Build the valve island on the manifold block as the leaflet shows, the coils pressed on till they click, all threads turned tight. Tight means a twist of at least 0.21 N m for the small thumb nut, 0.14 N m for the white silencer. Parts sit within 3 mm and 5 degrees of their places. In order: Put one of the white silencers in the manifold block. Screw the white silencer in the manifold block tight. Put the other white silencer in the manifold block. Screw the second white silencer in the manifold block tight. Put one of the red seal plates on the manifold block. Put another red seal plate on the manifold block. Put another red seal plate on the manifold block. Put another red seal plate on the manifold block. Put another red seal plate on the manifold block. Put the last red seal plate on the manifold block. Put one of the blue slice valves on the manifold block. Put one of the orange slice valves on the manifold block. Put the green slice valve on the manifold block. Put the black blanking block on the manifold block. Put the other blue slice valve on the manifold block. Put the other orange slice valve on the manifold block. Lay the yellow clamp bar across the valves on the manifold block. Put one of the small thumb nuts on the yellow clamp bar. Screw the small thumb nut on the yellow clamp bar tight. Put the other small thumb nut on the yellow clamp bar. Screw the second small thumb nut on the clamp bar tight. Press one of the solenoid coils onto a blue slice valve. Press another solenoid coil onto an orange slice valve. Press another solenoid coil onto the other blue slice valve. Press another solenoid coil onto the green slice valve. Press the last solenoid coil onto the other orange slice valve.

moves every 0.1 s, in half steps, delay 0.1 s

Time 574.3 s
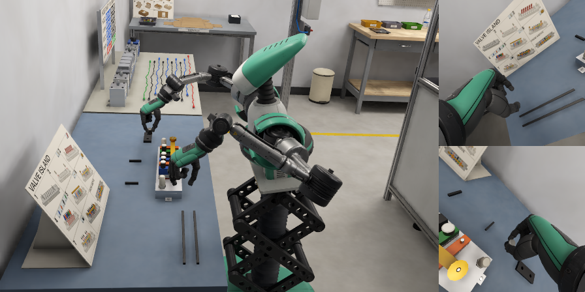C526 R442692678498600499406498467003t515534623i516558625m507545563r490543556l478542551e507654762 L483667536500600500600500508018t515476624i515430626m506457574r490460566l479461559e582657522

R560482431501488499500
R550488442501490499500
R534500460500494500500
R520510475499496499500
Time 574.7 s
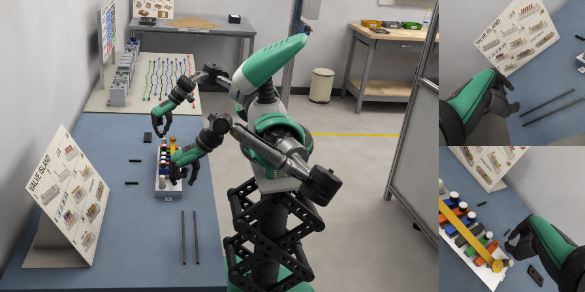C526 R454688663498600499409498459003t515534623i516558625m507545563r490543556l478542551e501652756 L483667536500600500600500508018t515476624i515430626m506457574r490460566l479461559e582657522

R511512488
hold
hold
R500500500
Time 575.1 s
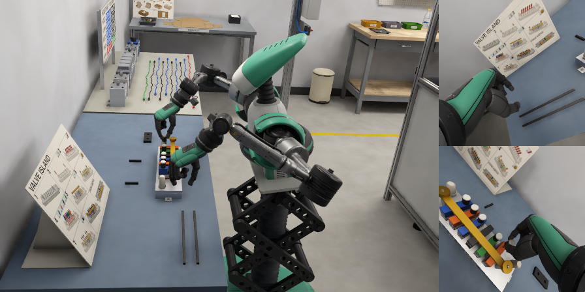C526 R457690660499600498410498457003t515534623i516558625m507545563r490543556l478542551e499652755 L483667536500600500600500508018t515476624i515430626m506457574r490460566l479461559e582657522

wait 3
R500504503500498503500
R499506504
R499508504
R499508501
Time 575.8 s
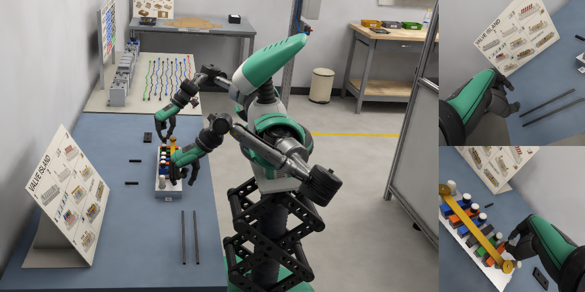C526 R457691660498600498410497456003t515534623i516558625m507545563r490543556l478542551e499653755 L483667536500600500600500508018t515476624i515430626m506457574r490460566l479461559e582657522

R500508500
R500508500
R500508500
R500510500
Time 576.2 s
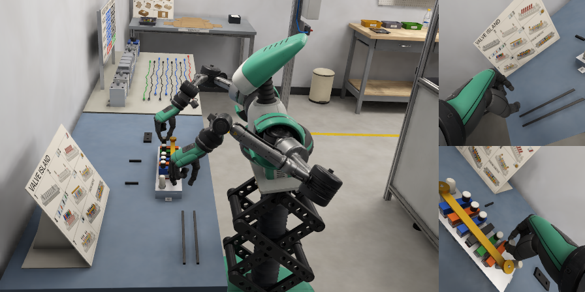C526 R457693660498600498410497456003t515534623i516558625m507545563r490543556l478542551e500653756 L483667536500600500600500508018t515476624i515430626m506457574r490460566l479461559e582657522

R500510500
R500508500
hold
hold
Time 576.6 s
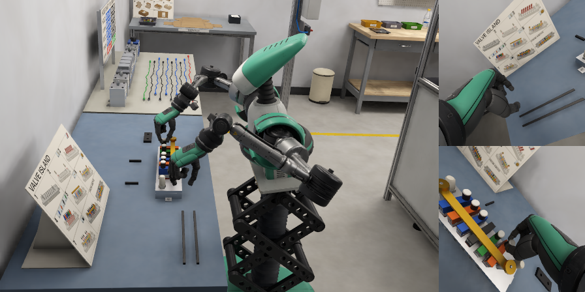C526 R457695660498600498410497456003t515534624i516557625m507545563r490543556l478542551e500654756 L483667536500600500600500508018t515476624i515430626m506457574r490460566l479461559e582657522

hold
R500502500
R500506500
R500510500
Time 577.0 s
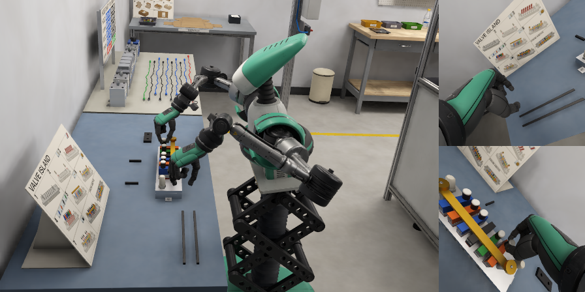C526 R457695660498600498410497456003t515534624i516557625m507545563r490543556l478542551e500654756 L483667536500600500600500508018t515476624i515430626m506457574r490460566l479461559e582657522

R500510500
R500510500e501496501
R500512500
R500516500
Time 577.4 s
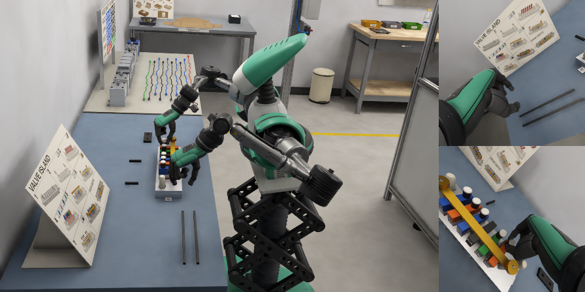C526 R457697660497600498410497456003t516534624i516557625m507545563r490543556l478542551e500654756 L483667536500600500600500508018t515476624i515430626m506457574r490460566l479461559e582657522

R499520501
R500522503
R500522503
R500526503501502499500
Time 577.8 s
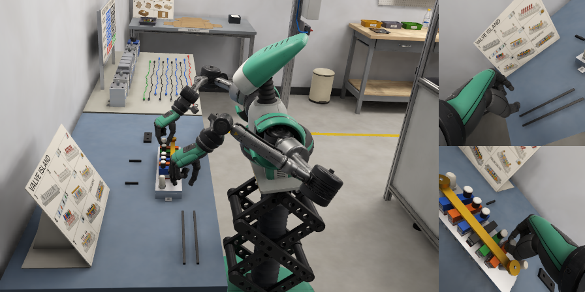C526 R457698660497600498410496456002t517534623i516556624m507545563r490543556l478542551e500655756 L483667536500600500600500508018t515476624i515430626m506457574r490460566l479461559e582657522

R499500501500500500500t501525490
R497500503501500499500
R495494506i504482491
hold
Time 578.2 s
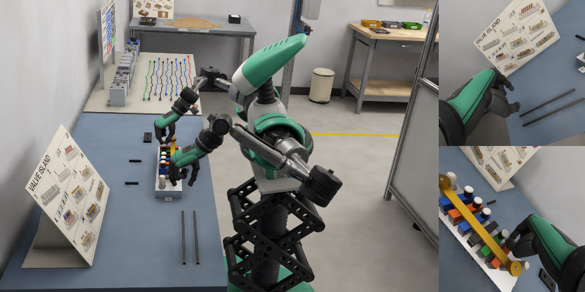C526 R457698659497600498410497456000t521544620i517549622m507545563r490543556l478542551e499655756 L483667535500600500600500509018t515476624i515430626m506457574r490460566l479461559e582657522

Rt497515493i504482491
Rt497516493i504480490
hold
R497484506t496510496i503486493m500500501r500500501l500500501
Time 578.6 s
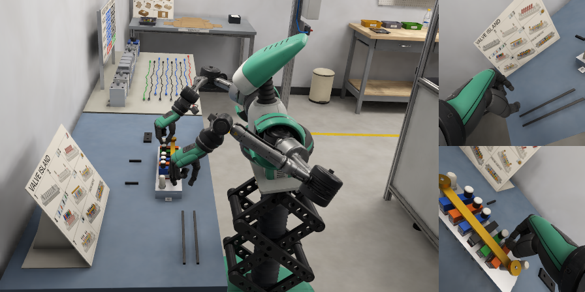C526 R457698659497600498410497456000t522544621i517551624m507545563r490543556l478542551e499655755 L483667535500600500600500508018t515476624i515430626m506457574r490460566l479461559e582657522

R499466507t494495501i500502499m500498504r501497503l500499503
R498448514500502500500t493482503i498516501m500499509r500498506l501498507
R500438524t494478504i498518502m500499505r500499505l501499504
R503438544501504499500m500500503r500500503
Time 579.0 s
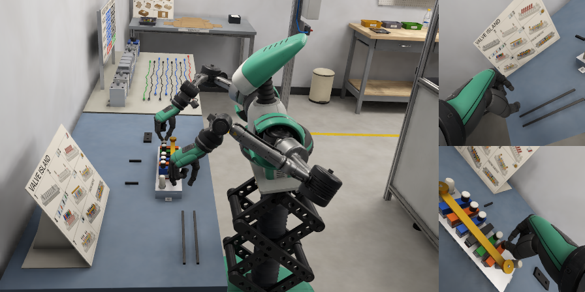C526 R457690661497600498410497457002t517534623i516560624m507543570r490540561l478540556e500653756 L483667536500600500600500508018t515476624i515430626m506457574r490460566l479461559e582657522

R506442565501508499500m499500502r500500502l500500502
R507442579501510499500r500500502
R507440587500510497500m500500502r500500502
R507438590501510496500m500500502r500500502l500500501
